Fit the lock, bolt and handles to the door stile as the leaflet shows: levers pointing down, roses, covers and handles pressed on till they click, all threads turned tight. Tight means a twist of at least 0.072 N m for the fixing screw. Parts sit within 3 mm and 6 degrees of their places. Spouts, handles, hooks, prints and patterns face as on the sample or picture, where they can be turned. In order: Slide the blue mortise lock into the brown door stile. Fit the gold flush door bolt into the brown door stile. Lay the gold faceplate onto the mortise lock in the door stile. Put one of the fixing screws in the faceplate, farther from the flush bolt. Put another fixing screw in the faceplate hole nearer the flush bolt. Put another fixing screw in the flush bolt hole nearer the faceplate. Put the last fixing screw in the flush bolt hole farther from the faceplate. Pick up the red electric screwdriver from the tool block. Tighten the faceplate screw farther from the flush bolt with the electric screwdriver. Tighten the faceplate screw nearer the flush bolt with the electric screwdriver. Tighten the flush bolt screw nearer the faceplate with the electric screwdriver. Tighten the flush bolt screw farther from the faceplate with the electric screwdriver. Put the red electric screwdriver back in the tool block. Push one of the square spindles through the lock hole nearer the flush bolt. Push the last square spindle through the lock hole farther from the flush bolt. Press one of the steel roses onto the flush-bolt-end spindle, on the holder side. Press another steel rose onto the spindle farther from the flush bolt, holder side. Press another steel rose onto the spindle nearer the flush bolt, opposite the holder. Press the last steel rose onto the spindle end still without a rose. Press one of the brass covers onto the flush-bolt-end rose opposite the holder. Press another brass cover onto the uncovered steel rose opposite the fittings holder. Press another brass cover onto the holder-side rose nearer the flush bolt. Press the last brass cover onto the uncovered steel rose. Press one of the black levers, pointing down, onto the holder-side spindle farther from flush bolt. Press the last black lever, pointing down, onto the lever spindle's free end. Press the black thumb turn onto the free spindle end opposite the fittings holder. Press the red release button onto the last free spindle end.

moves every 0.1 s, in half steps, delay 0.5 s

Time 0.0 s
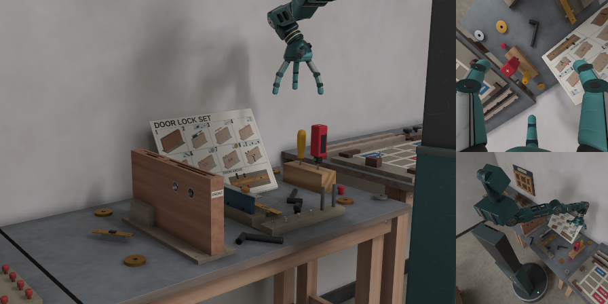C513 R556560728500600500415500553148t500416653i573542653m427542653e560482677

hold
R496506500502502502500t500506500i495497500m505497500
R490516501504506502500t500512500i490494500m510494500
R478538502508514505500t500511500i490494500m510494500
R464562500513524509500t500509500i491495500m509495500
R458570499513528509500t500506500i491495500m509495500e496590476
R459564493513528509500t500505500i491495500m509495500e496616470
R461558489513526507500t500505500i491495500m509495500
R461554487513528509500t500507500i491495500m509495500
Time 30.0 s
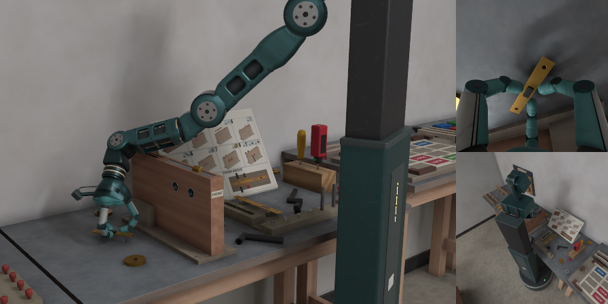C513 R422644615500600500528500596026t500476636i517510635m483510635e487560625

R500490500
R500480500
R498472500
R500472500
R500474500
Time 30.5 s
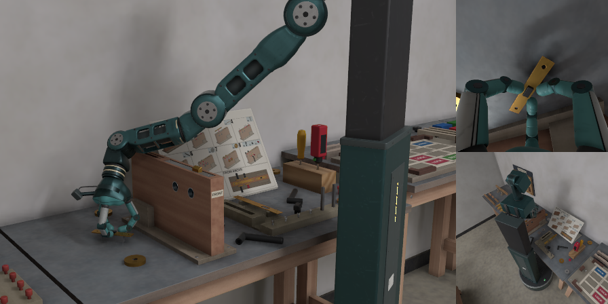C513 R422644615500600499528500596022t500477636i515509635m485509635e487560625

hold
R500494500
hold
R500498500
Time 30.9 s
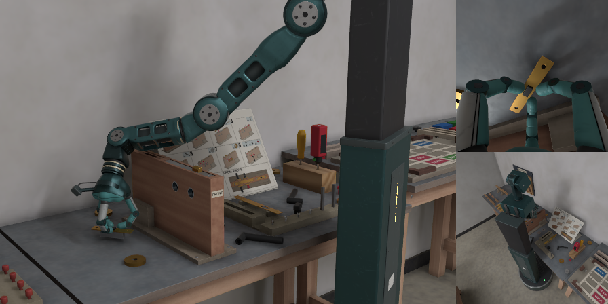C513 R422640615500600500528500596021t500477636i514508635m485509635e489562625

hold
R500492500e500494500
R500480500e500482500
R500466500e502468500
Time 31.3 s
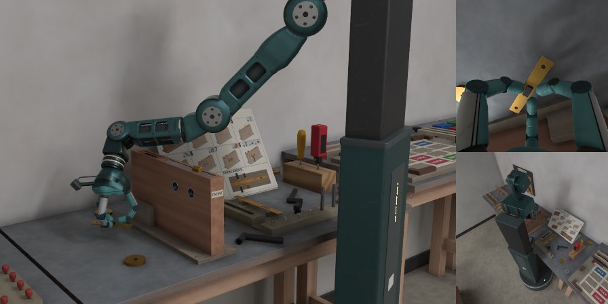C513 R422637615501600500528500596021t500477636i514508635m485509635e490563625

R500454500e502462500
R500448500e504462500
R500452500e502462500
R502458500e502462500
R502462500e500460500
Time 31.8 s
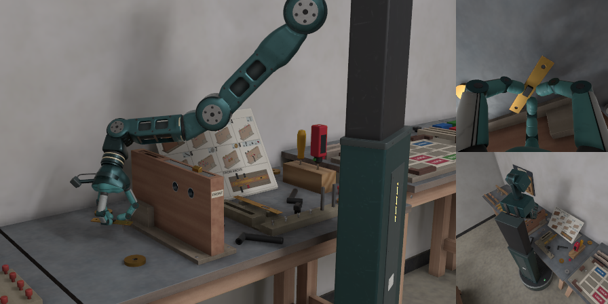C513 R422634615501600500528500596021t500477636i514508635m485509635e490562625

R500460500e500458500
R500458500e500458500
R500456500e500458500
R500458500e500458500
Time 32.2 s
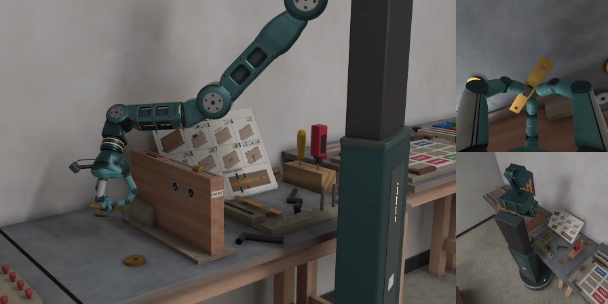C513 R422624615500600500528500596021t500477636i514508635m485509635e491554625

R500460500e500458500
R500460500e500458500
R500458500e502458500
R500460500e500458500
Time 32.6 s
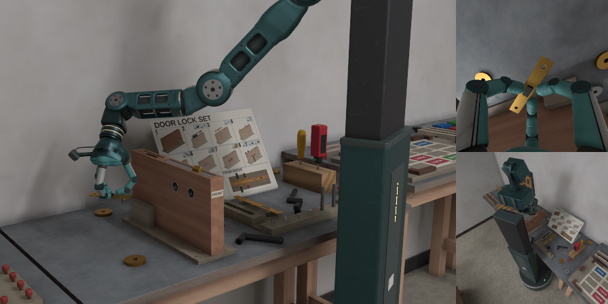C513 R422616615500600500528500596021t500477636i514508635m485509635e491546625

R500466500e498458500
R500478500e498464500
Re498482500
hold
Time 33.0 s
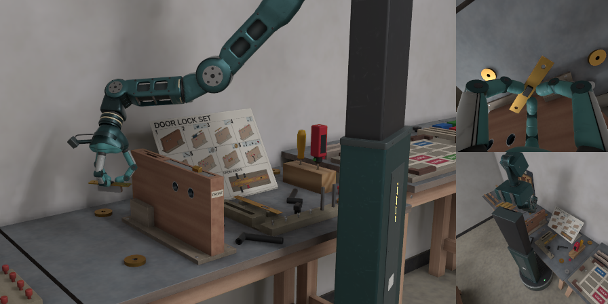C513 R422608615500600500528500596021t500477636i514508635m485509635e491537625

R500500502
hold
hold
R500488500
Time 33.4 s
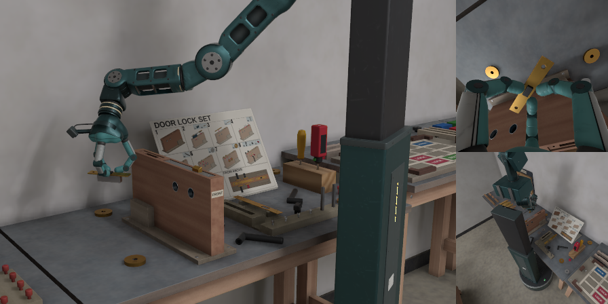C513 R422602615501600500528500596021t500477636i514508635m485509635e490529625

R500476500
R498456500498500498500
R498438500498500496500
R496418500
R498404500498500498500
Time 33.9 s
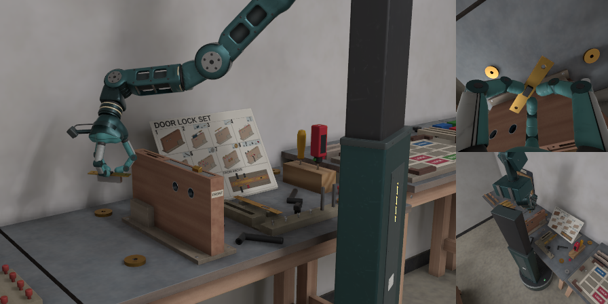C513 R422602615501600500528500596021t500477636i514508635m485509635e490528625

R500398500
R502398500502502500500
R504410500504502502500
R504426500502500504500
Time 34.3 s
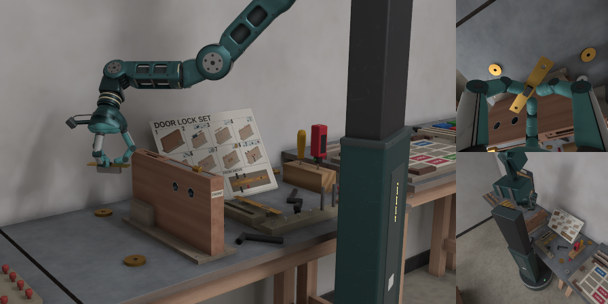C513 R422594615501600499528501596021t500477636i514508635m485509635e491529625

R504448500
R502468500
R500486500502500500500
R500494500
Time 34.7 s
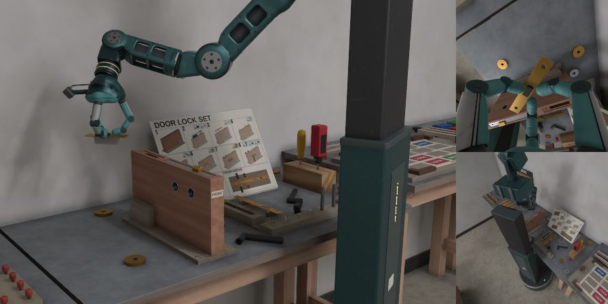C513 R421574615502600498529501596021t500477636i514508635m485509635e490528625

hold
hold
R500500502 B499500499
R500500502 B491500490
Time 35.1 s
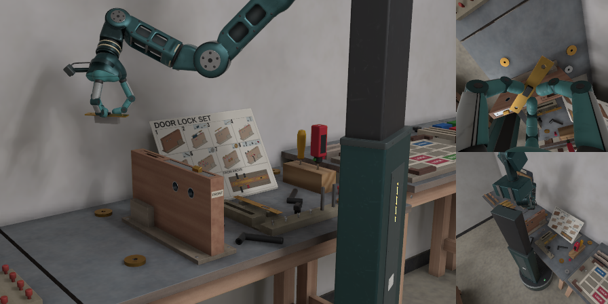C513 R422562615500600499529501596021t500477636i514508635m485509635e489527625

B478501472
B464502452
R512494499 B456502442
R514492499500502502500 B455502443
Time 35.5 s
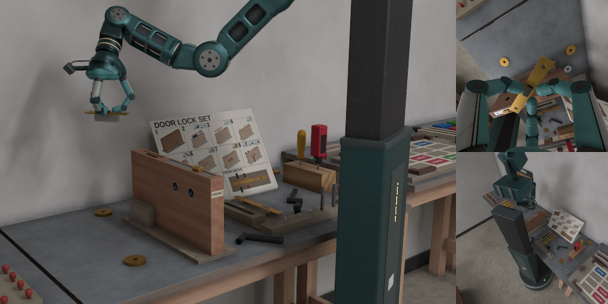C513 R422562615500600500529500596021t500477636i514508635m485509635e489527625

B463502452
R496500498 B477501469
hold
R482508503
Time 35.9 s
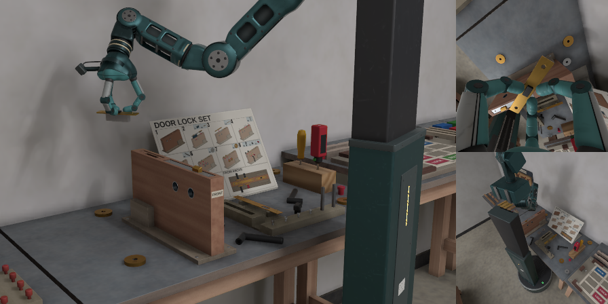C513 R431563623500600500537500593021t500477636i514508635m485509635e497527626

hold
hold
R508494497500498500500
hold
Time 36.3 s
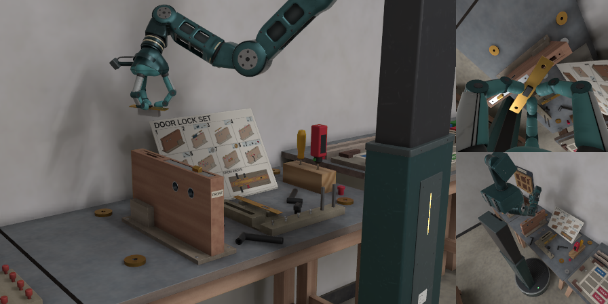C513 R448561630499600501549500587021t500477636i514508635m485509635e513527627

hold
hold
hold
hold
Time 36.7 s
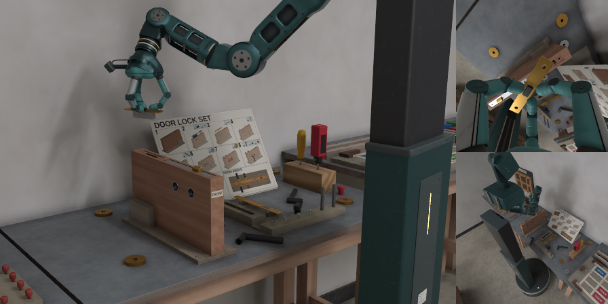C513 R444562631500600500548500587021t500477636i514508635m485509635e513527626

hold
hold
R502504504500504500500
R501516514500508500500
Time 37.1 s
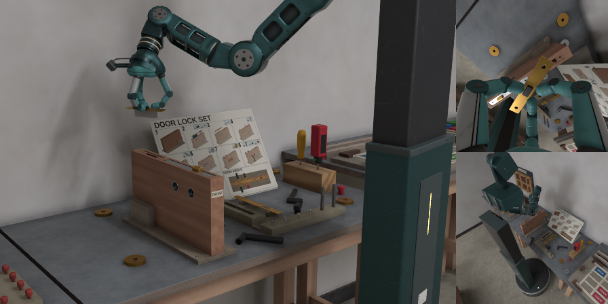C513 R445562630500600500548500588021t500477636i514508635m485509635e512527626

R504536528500518498500
R507550538500526498500
R511564545498534500500
R514574551500538500500
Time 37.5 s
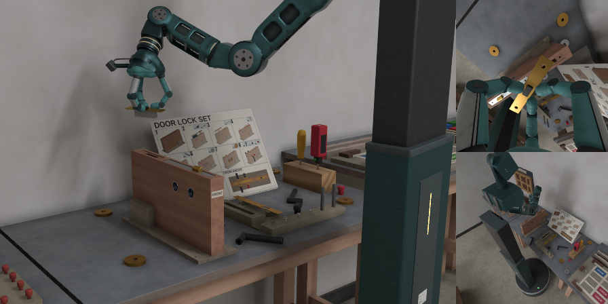C513 R445562630500600500548500588020t500477637i513508635m486508635e512527626

R511570547500536502500
R509560539502530502500
R506544524502520502500
R503528510
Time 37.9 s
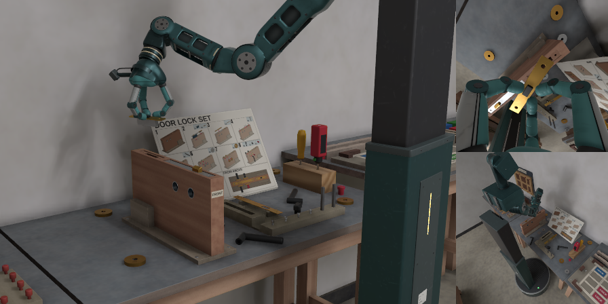C513 R446570636501600500560499580020t500477637i513508635m486508635e515529628

R500514502500502502500
R500508500
hold
R500500500
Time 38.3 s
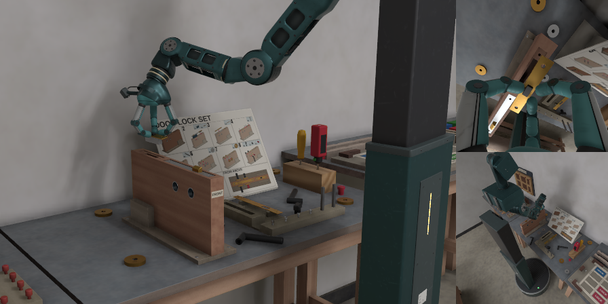C513 R448584646501600500577500563020t500477637i513508635m486508635e521533630

hold
hold
R498504496498502504500
R494508494495502508500
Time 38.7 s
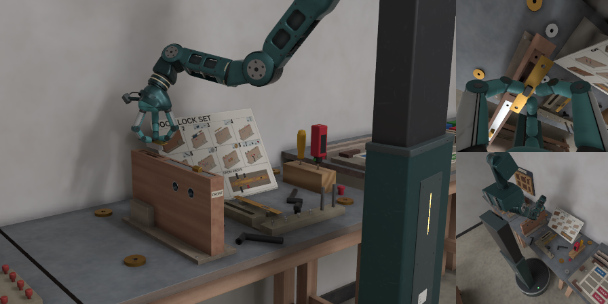C513 R448587646500600500579500562020t500477637i513508635m486508635e522534630

R493512492493502511500
R492514495493502511500
R494518496
R498518498
R500518498
R502518498
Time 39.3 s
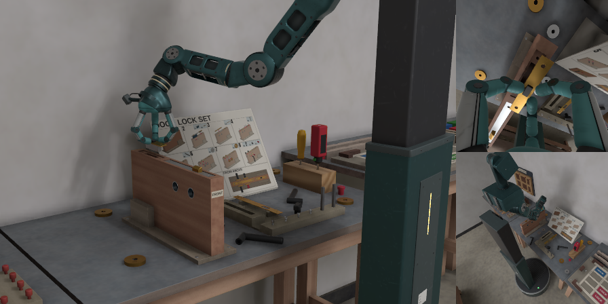C513 R448588645497600498579503561020t500477637i513508635m486508635e523534629

R500518500
R500518502
hold
hold
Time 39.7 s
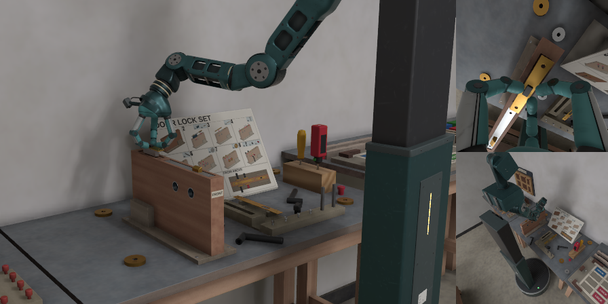C513 R446591645493600495579509560020t500477637i513508635m486508635e524535629

hold
hold
hold
R500500500t500504498
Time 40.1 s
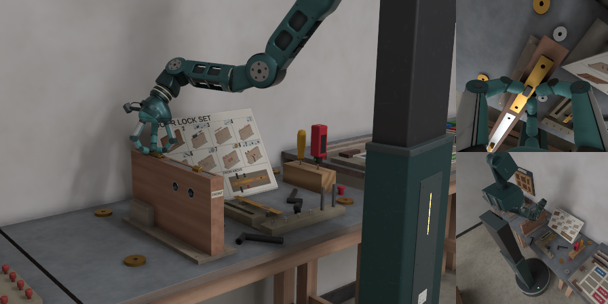C513 R446595644493600495579509560020t500477637i513508635m486508635e524535629

Rt500503499i501501500m499500500
Rt500500499i505503501m496503501
Rt500498500i508504502m493504502
Ri507504502m493504502
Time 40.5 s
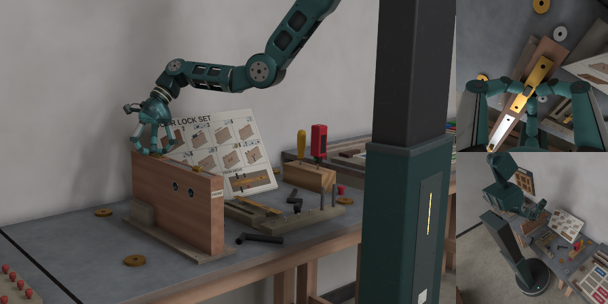C513 R446595644493600495579509560020t500477637i513508635m486508635e524535629

Rm494503501
Ri502501500m496503501
hold
R500500500
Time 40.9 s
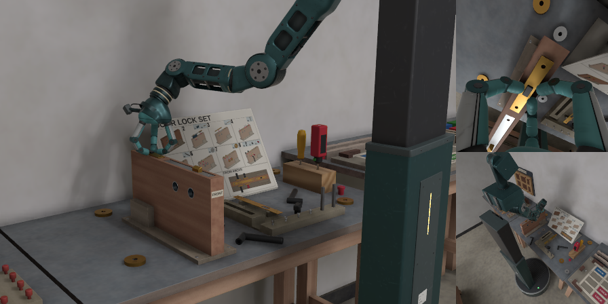C513 R446596644493600495579509560023t500477636i516509635m484509635e524535629

R500492500
R500480500
R500464500m501500500
R500452500
R500458500
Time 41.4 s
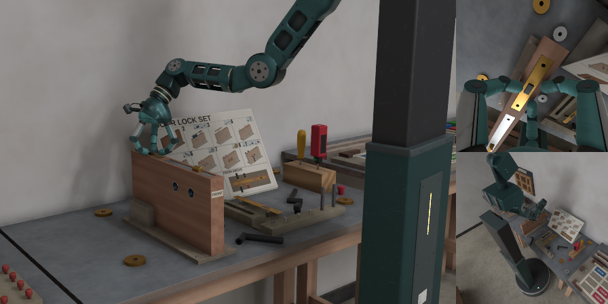C513 R446595644493600495579509560033t500475637i521512636m478513636e524535629

R500470500m501499500
R500484500
hold
R500496500
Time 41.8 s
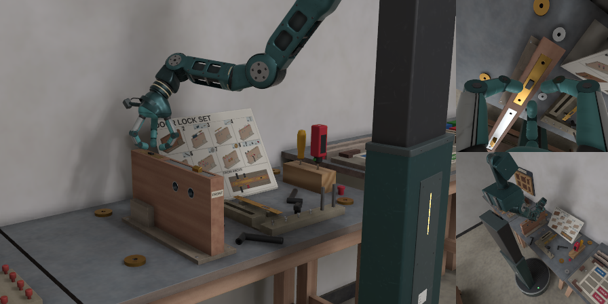C513 R446590644492600495579509560034t500475637i521512636m477513637e524535629

hold
hold
hold
R510500505500498502500t500496500i504502500m496502500
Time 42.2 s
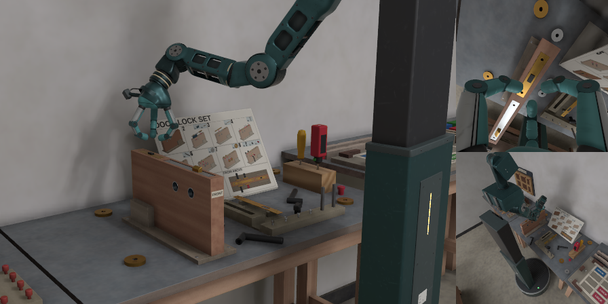C513 R446585644492600495579509560033t500475637i521512636m478513637e524535629

R523502512498498502500
R548506523496498500500
R568512531496496500500
R585522538498496500500
R593532542498496498500
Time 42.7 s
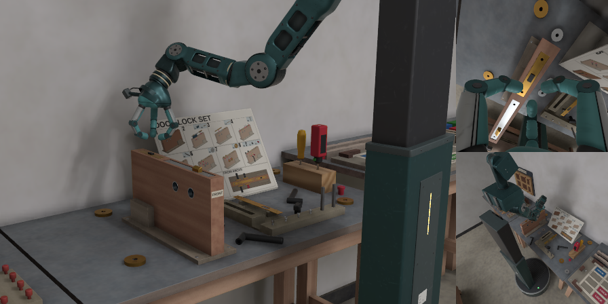C513 R446584644493600495579509560033t500475637i521512636m478512637e524535629

R595542540500496496500
R593550538500496494500
R589556536501496492500
R587560534501496492500
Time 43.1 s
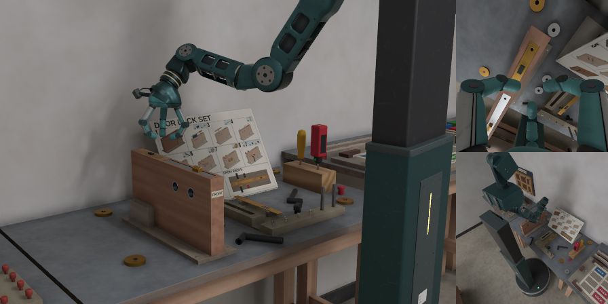C513 R455585648492599493578511562041t500471637i525514636m475515637e530538630

R587562534502498494500
R589562534504500494500
R591560534
R590558532506500496500
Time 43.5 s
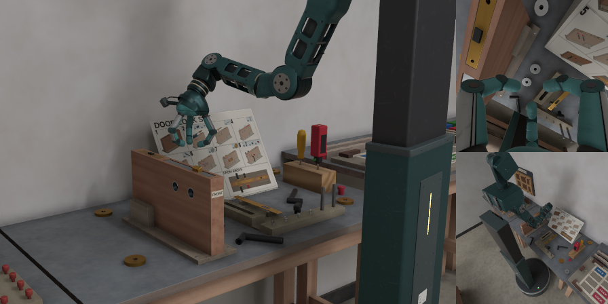C513 R474593657493599492576510564041t500471637i525515636m475515637e542543630

R590558532506502496500
R588558532506504498500
R580558529506504498500
R568556523506504498500
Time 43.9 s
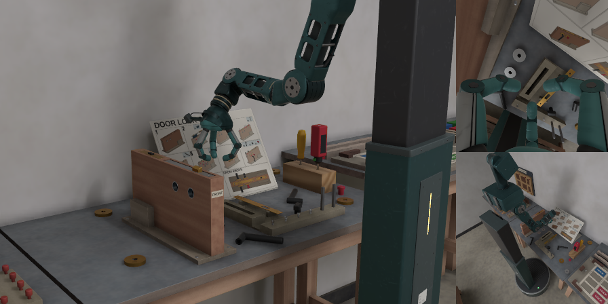C513 R492606664498600493576506565041t500471637i525515636m475515637e550546629

R547546517506504500500
R527534508
R510520503
R502510502502500498500
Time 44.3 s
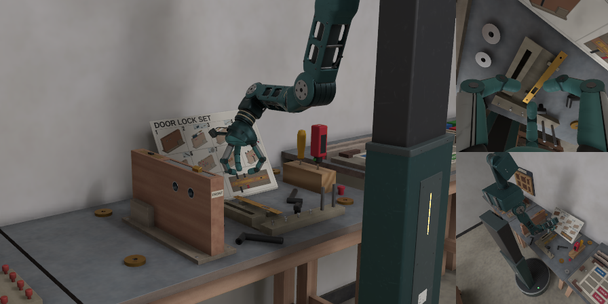C513 R511618670500600496577503564041t500471637i525515636m475515637e557547628

hold
R498502500
hold
R500500500
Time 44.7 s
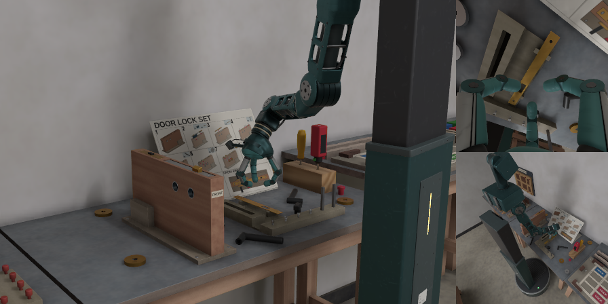C513 R522628674500600499578501562041t500471637i525515636m475515637e560548628

hold
hold
R500510498
R500522498
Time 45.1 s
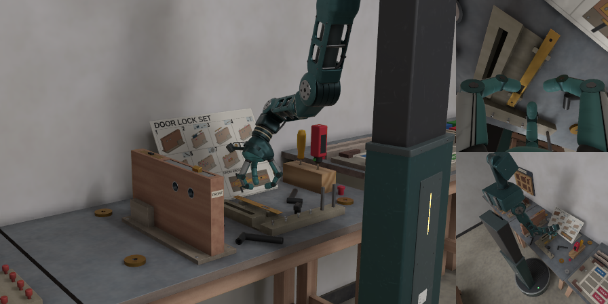C513 R522629674500600500578499562041t500471637i525515636m475515637e560547628

R500540498
R500550498500500502500
R502546498
R502536500
R500526500
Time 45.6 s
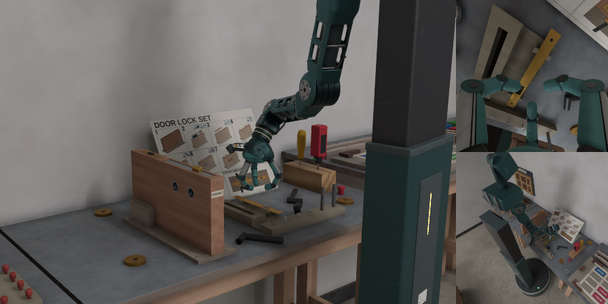C513 R522631674501600500578500562041t500471637i525515636m475515637e560547629

R500520500
hold
hold
hold
